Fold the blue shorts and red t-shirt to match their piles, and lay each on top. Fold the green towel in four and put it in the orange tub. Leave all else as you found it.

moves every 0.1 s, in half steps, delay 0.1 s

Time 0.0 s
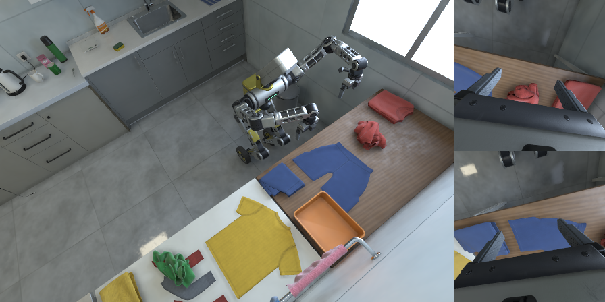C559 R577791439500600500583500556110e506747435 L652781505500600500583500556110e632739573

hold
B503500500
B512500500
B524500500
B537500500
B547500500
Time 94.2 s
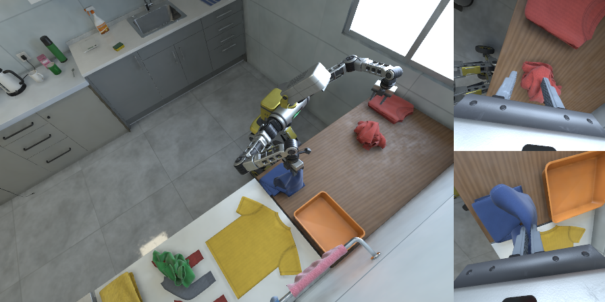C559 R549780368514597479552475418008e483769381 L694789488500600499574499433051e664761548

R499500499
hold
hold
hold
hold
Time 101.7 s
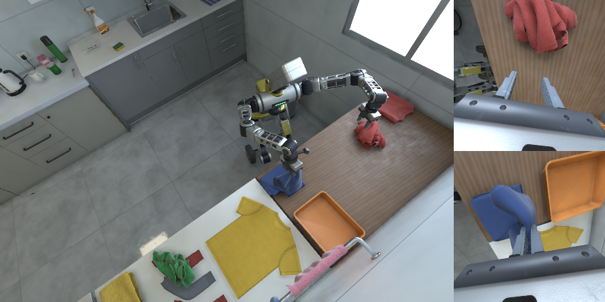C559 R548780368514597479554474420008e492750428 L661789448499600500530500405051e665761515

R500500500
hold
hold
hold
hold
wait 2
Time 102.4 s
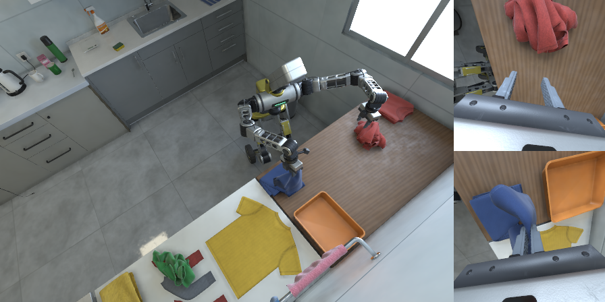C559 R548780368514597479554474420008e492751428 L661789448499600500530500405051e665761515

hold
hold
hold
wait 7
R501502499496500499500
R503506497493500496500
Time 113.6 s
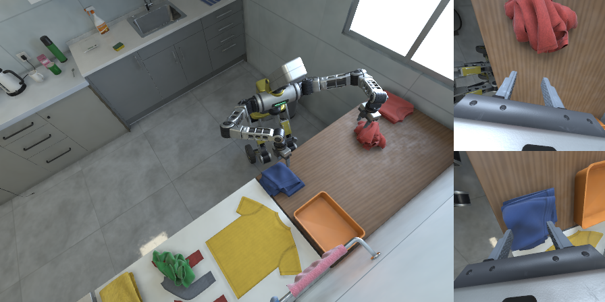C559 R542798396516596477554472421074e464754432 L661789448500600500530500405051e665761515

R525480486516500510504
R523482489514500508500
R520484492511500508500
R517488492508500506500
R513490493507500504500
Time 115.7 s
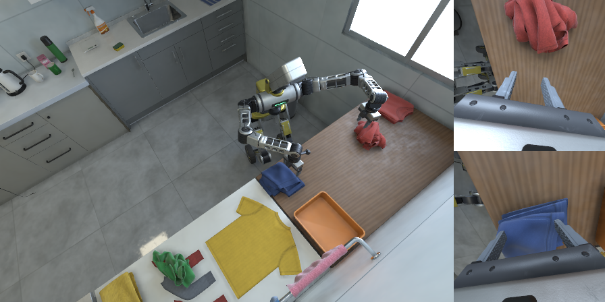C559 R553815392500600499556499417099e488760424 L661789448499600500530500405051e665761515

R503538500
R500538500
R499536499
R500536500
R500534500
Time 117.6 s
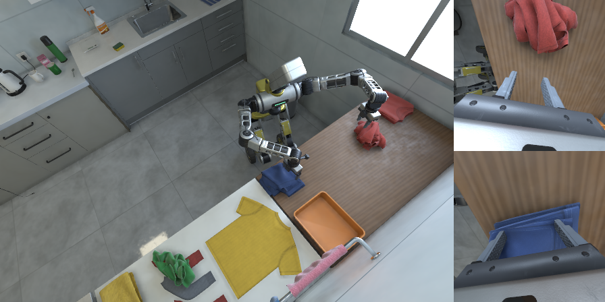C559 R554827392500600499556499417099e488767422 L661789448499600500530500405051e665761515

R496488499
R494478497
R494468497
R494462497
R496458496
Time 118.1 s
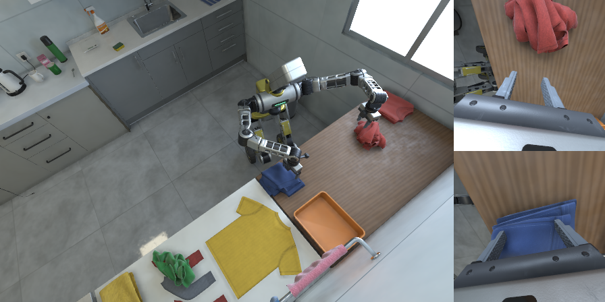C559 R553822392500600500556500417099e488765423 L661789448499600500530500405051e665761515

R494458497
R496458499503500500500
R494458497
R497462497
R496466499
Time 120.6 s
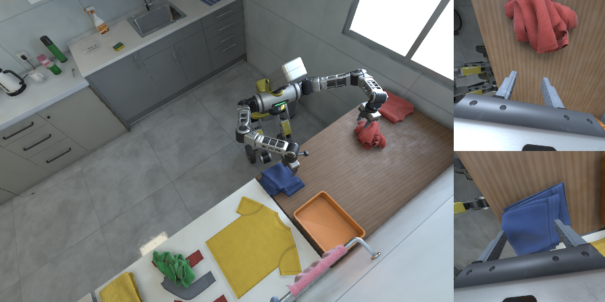C559 R547807390500600501540501408096e484759425 L661789448499600500530500405051e665761515

R475516497500534500500
R476516499499534501500
R476518499499534501500
R476518499500534500496
R476520499500534500500
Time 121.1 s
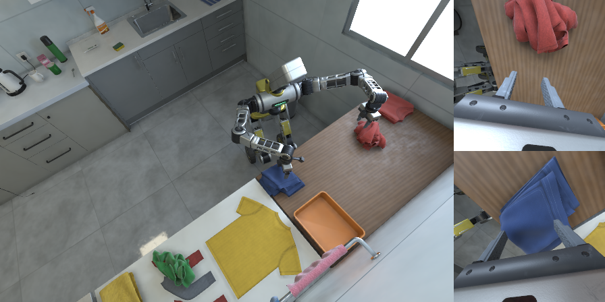C559 R541812390500600500512500401096e478760425 L661789448499600500530500405051e665761515

R477520500500532500497
R480520500500528500500
R482520499500524500500
R484522499500520500500
R489522500500516500500
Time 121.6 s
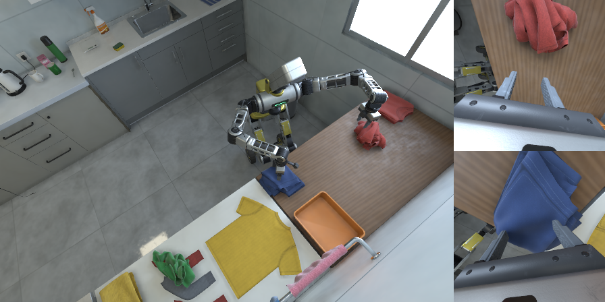C559 R535817389500600500481500402091e472762426 L661789448499600500530500405051e665761515

R493524499500510500500
R496526499500506500500
R497530500500502500497
R499536501
R500538500
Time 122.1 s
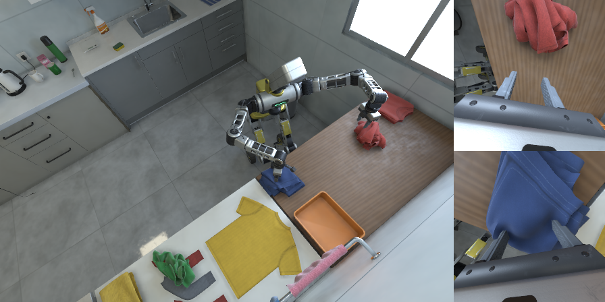C559 R533823389500600500472500404089e471765425 L661789448499600500530500405051e665761515

R500532500
R499532501
R499534501
R499530501501500501503
R499526501
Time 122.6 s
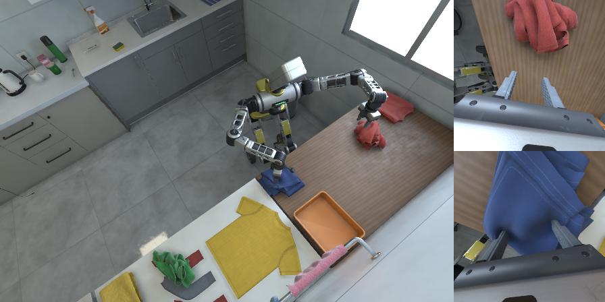C559 R533826389501600500472500404089e470766425 L661789448499600499530500405051e665761515

R499520501
R499516501
R499514501
R499512501
R500512500
hold
R499512501
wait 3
R499502501
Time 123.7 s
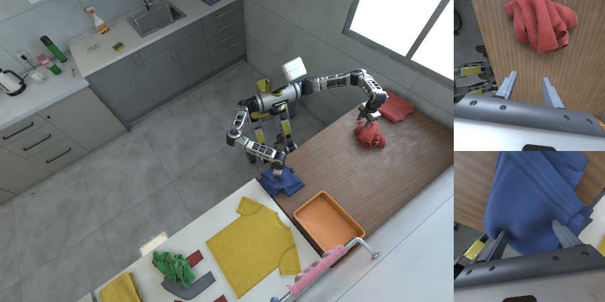C559 R533826389501600500472500404091e470766425 L661789448499600500530500405051e665761515

R499492501
R500482500
R500472500499500501497
R501468501
R503468500
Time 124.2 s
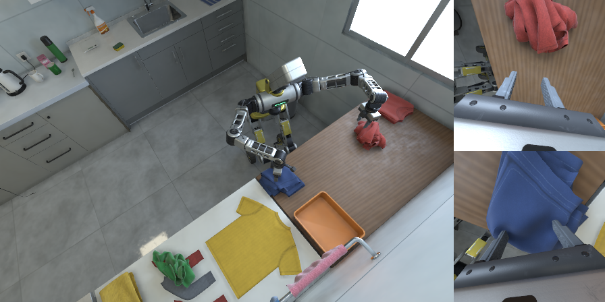C559 R533821389500600500472500404088e470764426 L661789448499600500530500405051e665761515

R503468500500496500500
R504468501500492500500
R510470504500488500500
R514470506500482500500
R517468506500476500503
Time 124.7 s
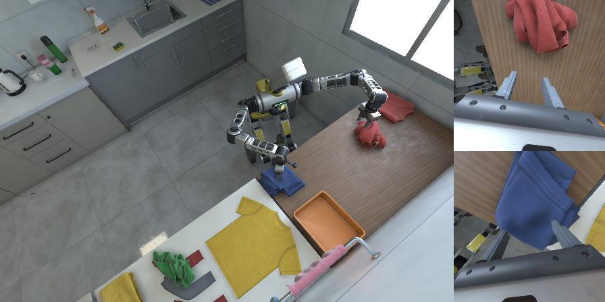C559 R534814390500600500477500403088e472761426 L661789448499600500530500405051e665761515

R518468507501474501500
R523470508501472501500
R525470508500470500500
R524472507500468500500
R523472508500468500500
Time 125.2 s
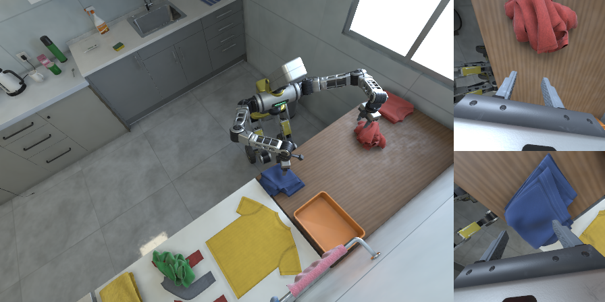C559 R540804392499600500505500400091e477758426 L661789448499600500530500405051e665761515

R524474510500468500500
R523476508500470500500
R521478507500474500500
R517480506500476500500
R514486506500480500500
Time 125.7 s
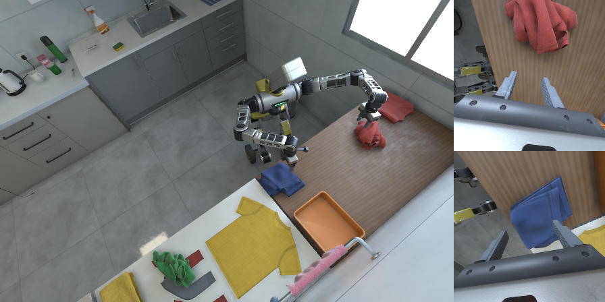C559 R546797394499600500532500405091e483756426 L661789448499600500530500405051e665761515

R510490504500486500500
R506494503
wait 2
R500500500
R500500500500500500497 L497500500
R493498501 L483500494
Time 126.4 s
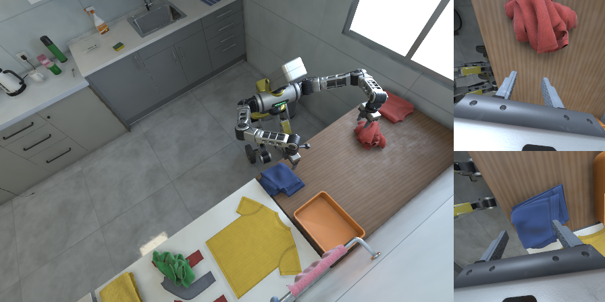C559 R548796395499600500540500408091e485755426 L661789448499600500530500405051e665761515

R486496506500500500496 L466500489
R479496510500502500500 L453500484
R476494513500504500496e473490507 L446500483
R475494511501504499500 L439500479
R472494511501504499497 L435500477
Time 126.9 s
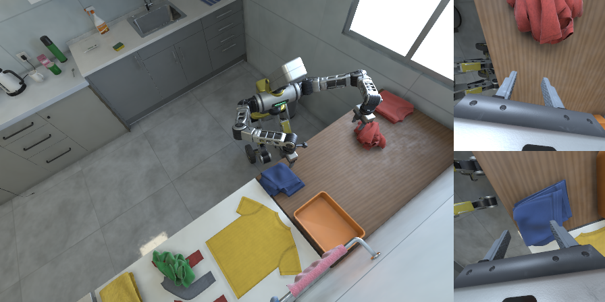C559 R544795397499600500539500408082e480754427 L652789445500600500530500405051e664759511

R469494514 L428500476
R467492516500504500496 L425500476e480478466
R467492516 L424500475
R467492516500504500496 L424500475500500500500
R467492516500504500500 L424502475
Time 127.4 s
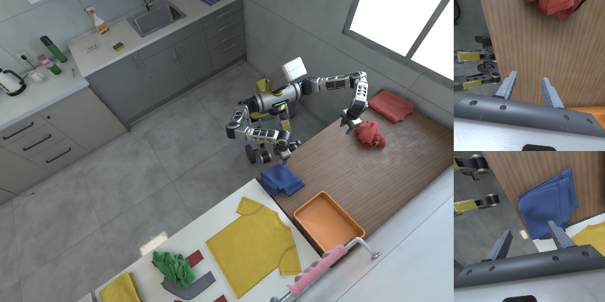C559 R536793400500600500536500407075e471753429 L632789438500600500530500405051e659755502

R467492516500504500496 L424500475
R469492514500504500500 L424500475e465480459
R469492514500504500497 L428500476
R470494513 L432500477
R473494513500502500500 L438500480
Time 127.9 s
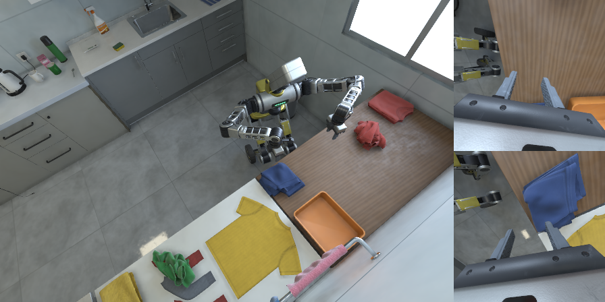C559 R527791404500600499533499405064e462754432 L612789432500600500530500405051e650750490

R477494511 L445500482
R479494510503502500496 L452500483500500500500
R483496508503504500500 L460500486
R486498506 L470500490e480490486
L484500496
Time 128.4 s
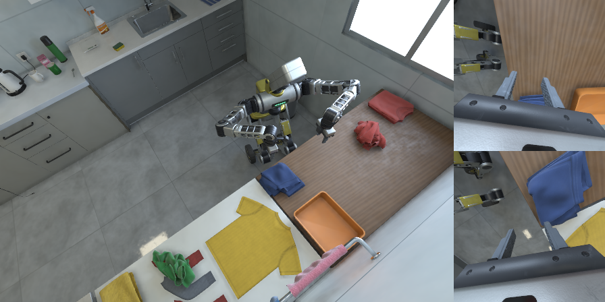C559 R521789407500600501530500405060e457754435 L597789427500600500530500405051e642748482

hold
hold
R500500500 L500500500
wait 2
R500498500
hold
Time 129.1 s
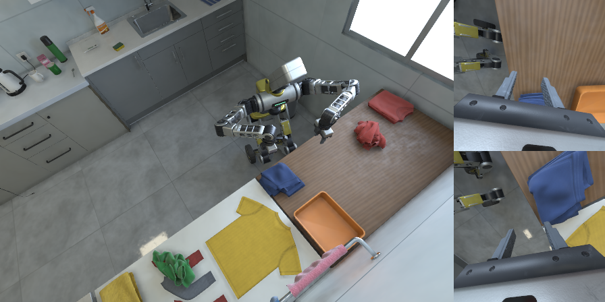C559 R520789408500600501530500405060e456754435 L595789426500600500530500405051e640747481

hold
hold
B500500502
B500500507
B500500516
B500500524
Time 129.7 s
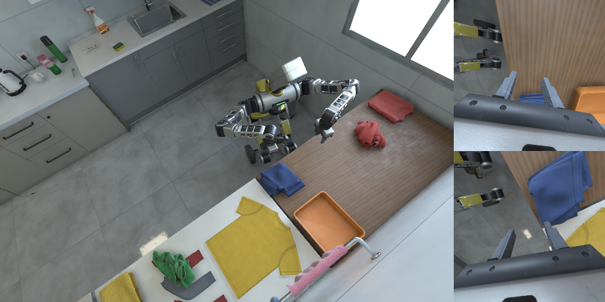C559 R521789408500600501531500405060e457754434 L597789427500600500531500405051e641747482

B500500532
B500500540
L501500501 B500500548
R503500500 B500500554
B500500560
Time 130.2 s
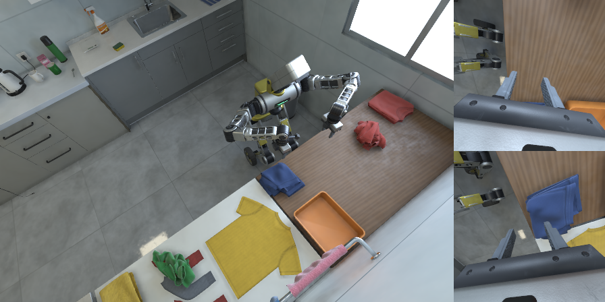C559 R539789406500600501545500411060e469754424 L610789437500600500545500411051e646747496

B500500566
L501500501 B500500571
B500500574
B500500577
B500500580
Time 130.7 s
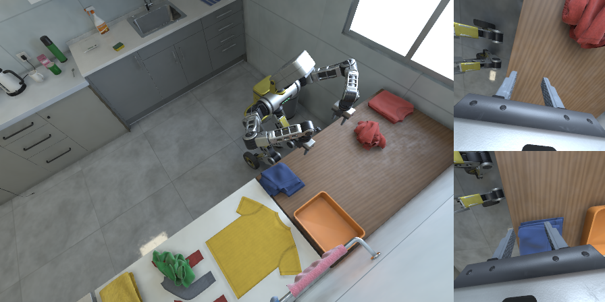C559 R569789410500600501566501425060e497754410 L631789459500600500567500425051e649747524

R501500501499498499500 B500500582
B500500583
R500500500500500500500 B500500583
B500500582
B500500580
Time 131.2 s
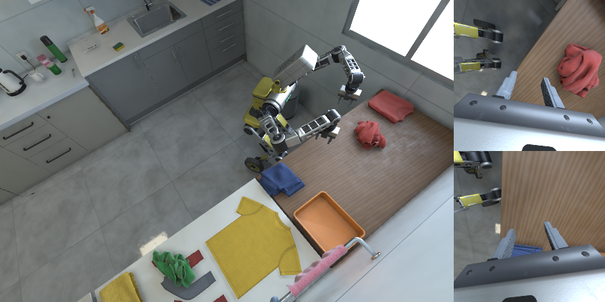C559 R603789425500600500586500450060e533754403 L646789490500600500586500449051e644747558

B500500577
B500500574
B500500570
B500500565
B500500559
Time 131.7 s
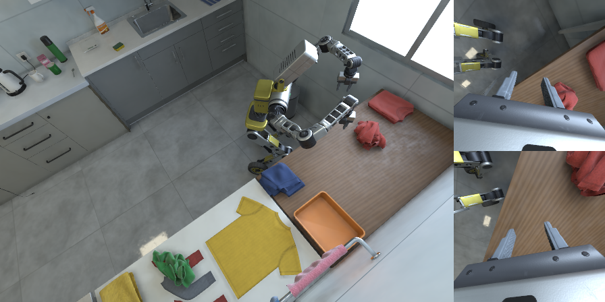C559 R628789447500600500597500476060e568754406 L651789521500600500597500475051e630747586

R499500499 B500500552
B500500545
L500500497 B500500539
B500500531
B500500523
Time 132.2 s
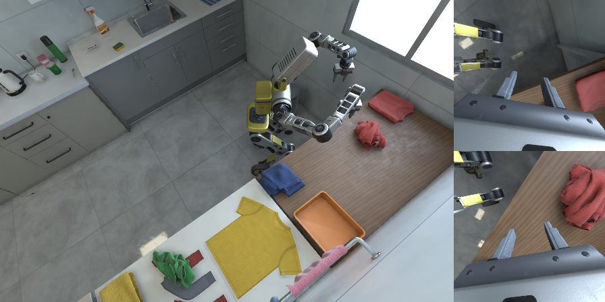C559 R640789464500600500600500493060e590754414 L650789541500600500600500493051e617747602

R499500499 B500500514
L501500499 B501500506
R500500497 B507500501
B518500500
B532500500
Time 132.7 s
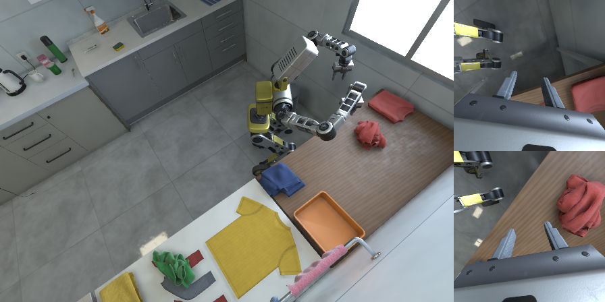C559 R643789467500600500600500497060e596754416 L651789545500600500600500496051e614747605

B545500499
B555500499
B560500500
B560500500
B557500499
